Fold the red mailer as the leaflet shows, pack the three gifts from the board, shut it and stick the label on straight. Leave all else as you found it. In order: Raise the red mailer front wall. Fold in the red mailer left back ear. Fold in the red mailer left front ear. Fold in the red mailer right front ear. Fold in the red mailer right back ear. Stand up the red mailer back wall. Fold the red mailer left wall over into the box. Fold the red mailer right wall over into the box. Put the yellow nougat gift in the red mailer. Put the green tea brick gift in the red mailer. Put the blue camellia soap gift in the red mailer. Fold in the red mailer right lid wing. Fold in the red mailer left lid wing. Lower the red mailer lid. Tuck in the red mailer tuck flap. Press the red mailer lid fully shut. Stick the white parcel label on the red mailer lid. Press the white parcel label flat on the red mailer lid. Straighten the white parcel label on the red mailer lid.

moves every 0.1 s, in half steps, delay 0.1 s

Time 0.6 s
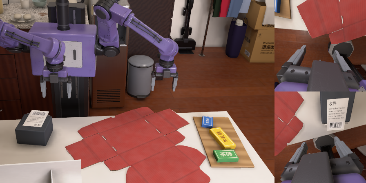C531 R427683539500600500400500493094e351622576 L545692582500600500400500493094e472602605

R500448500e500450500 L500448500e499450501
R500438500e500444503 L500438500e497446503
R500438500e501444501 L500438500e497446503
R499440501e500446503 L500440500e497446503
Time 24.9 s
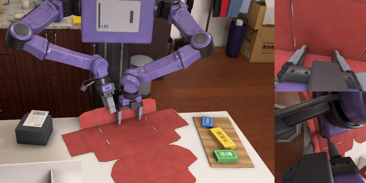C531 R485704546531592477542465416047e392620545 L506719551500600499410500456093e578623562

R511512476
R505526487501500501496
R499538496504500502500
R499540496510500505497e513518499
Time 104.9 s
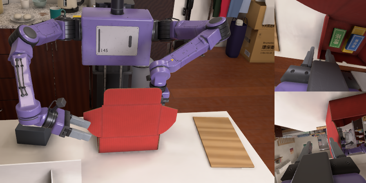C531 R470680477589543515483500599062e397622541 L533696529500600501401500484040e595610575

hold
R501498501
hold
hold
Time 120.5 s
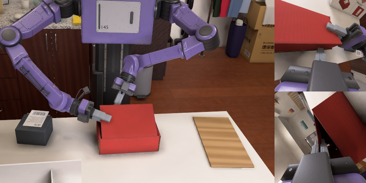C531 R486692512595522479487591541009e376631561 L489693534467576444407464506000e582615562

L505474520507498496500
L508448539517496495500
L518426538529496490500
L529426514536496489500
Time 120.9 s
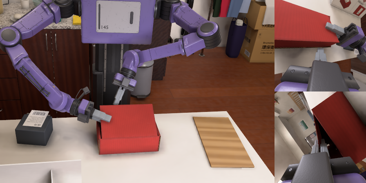C531 R486692512595522480488591540009e376631561 L490688538469580448406466503000e583612562

L544448471536496489500
L556478434533494491500e523452519
L559514416526496493500e518484513
R498504504501500499513 L551534420521496494500e511508506
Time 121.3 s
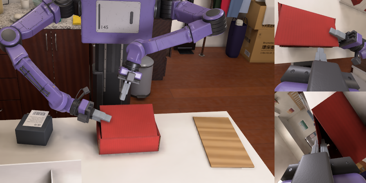C531 R486692512595522480488591540009e376631561 L498680532476590464404472494000e587598564

L532532446e503512500
L515518475
L505504493
R493498501
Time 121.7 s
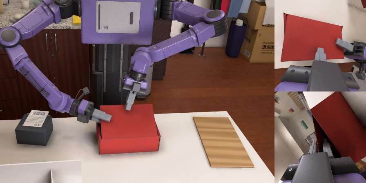C531 R486692513595522480488590541022e376632561 L503684523478593471404475491000e588600564

R456494494500498500500
R416488488497498503500
R393488490484494509500
R398490499474490516500 L500504503
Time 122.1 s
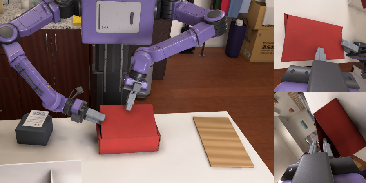C531 R477691511595523480487591540022e373629562 L503684523478593471404475491000e588599564

R419496507465486521500 L498516507
R437498509464484523503 L498532513
R451500512462484524500 L496544517
R456500511462484524500 L498548515
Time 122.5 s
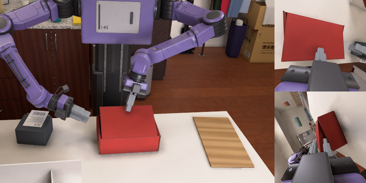C531 R463690512594530482473594519025e366621568 L503687524479593471404475491000e587600564

R460502513462484524500 L498544513
R463500513462484524500 L498538510
R464502514462484524500 L498532507
R463502513462484524500 L498524504
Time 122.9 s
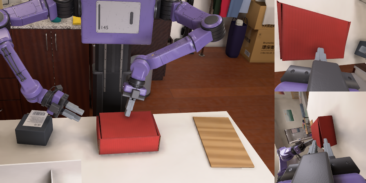C531 R456690515590540483459591494025e362617572 L503695526479593470404475491000e586605563

R463500513464484523500 L500520503
R464500511464484523500 L499516501
R464500511464484523500
R464502511462484524503 L501500499500502500500
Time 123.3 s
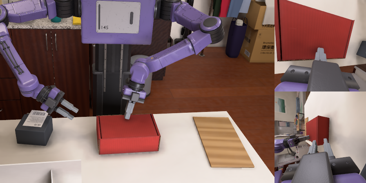C531 R449690517586548481448580469025e359613577 L503698527479593471404475491000e585607563

R461502511462486524500 L516472488501508501500e521488514
R461500511462484524500 L534444472504518502500e537468523
R463500513464486523500e486490538 L554434453507528505500e550462533
R466500513462484524500 L568442440508536506500e547472539
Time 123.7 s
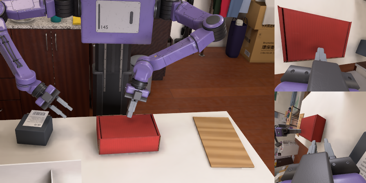C531 R442691519580555477442562447028e356611583 L506693524476593473403474497000e588605565

R466502513462486524500 L578454434510540507500
R466500513462484524500 L579456430508542509500
R465500516464484523500 L579456430508542509500
R467502517464484523500 L575460437507540507500
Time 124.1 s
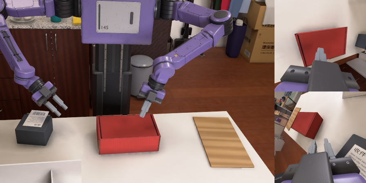C531 R436691521574560471440539430028e353609590 L519684512467593485406470518000e596601571

R467502517464486523500 L551472458505528506500
R468502519462486524500 L523486481503516503500
R467502520462484524500
R468502521462484524500e494486538
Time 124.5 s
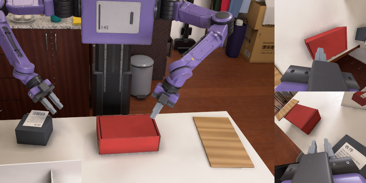C531 R430691524568563463444513418028e352608598 L528680505462592494411466531000e597603572

R469502523464484523500 Le501504499
R471504524464486523500 L500500500
R472504526464486523500
R472502526462484524500
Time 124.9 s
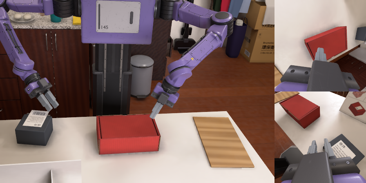C531 R425692528564563455452486413028e351606605 L528680505462592494411466531000e597603572

R472502526462484524500
R469502526461484522500
R472502526461484522500
R472502526462484524500
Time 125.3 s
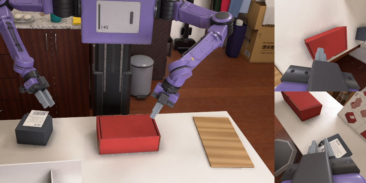C531 R419692532559560446464460416028e351607617 L528680505462592494411466531000e597603572

R473502527462484524500
R473502527464486523500
R473502527462486521500
R475502526464486523500
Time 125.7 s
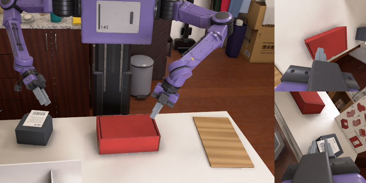C531 R415692537557555438479437425028e356615634 L528680505462592494411466531000e597603572

R473502527462484524500
R478502526464484523500e566544572
R484502518475490515500e548528549
R493500510
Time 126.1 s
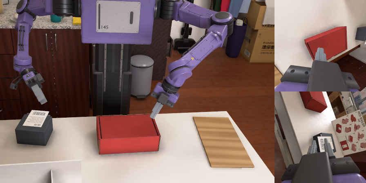C531 R410693542556548432495420440028e369625651 L528680505462592494411466531000e597603572

hold
hold
R500500500500500500500
hold
hold
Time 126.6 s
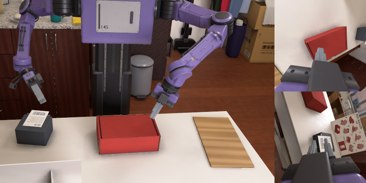C531 R410693542556546431497418442028e371626653 L528680505462592494411466531000e597603572

hold
R499500499 L499500499
hold
R497500500
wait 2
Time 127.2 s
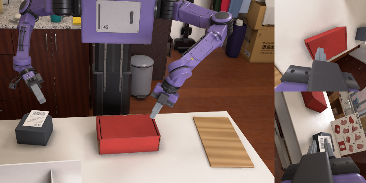C531 R409693542556546431497418442028e371627653 L527680505462592494411466531000e597603572

R500500500
hold
R499514487 L499500499
R499538466
R498548453
R496536455
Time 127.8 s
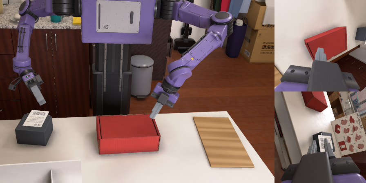C531 R409695540556546431497418443028e370629651 L527680505462592494411466531000e597603572

R496518463 L500500500
R498508472
R499504479
hold
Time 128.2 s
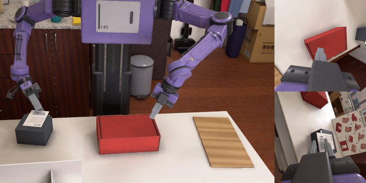C531 R409700533556546431497418442028e368634644 L527680505462592494411466531000e597603572

hold
hold
R500500500500500500492
hold
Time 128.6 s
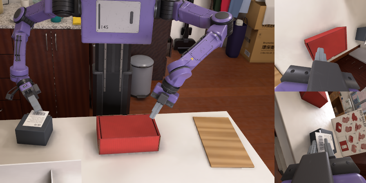C531 R409700531556546431497418442028e367634642 L527680505462592494411466531000e597603572

hold
hold
R500500500500500500480
hold
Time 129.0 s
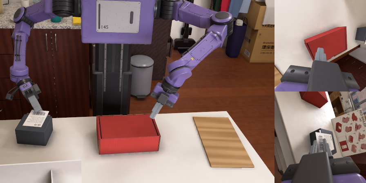C531 R409700531556546431497418442020e367634642 L527680505462592494411466531000e597603572

hold
R499518501506500500500 L497502494501500499500
R500520503
L497500497
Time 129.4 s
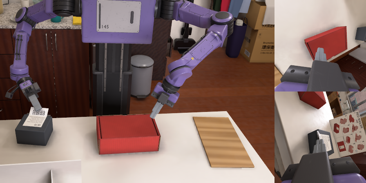C531 R409698531556544430497416445001e368635643 L528680505462592494411466531000e597603572

R502502511
R508468523
R516432535
R522400542
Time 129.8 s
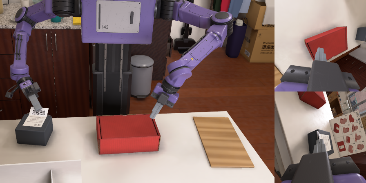C531 R409697531555545430497417445000e368633644 L527680505463593494411466531000e597603572

R543408523503498500500
R570438484501496499500
R593470450501494499500
R602484433500492500500
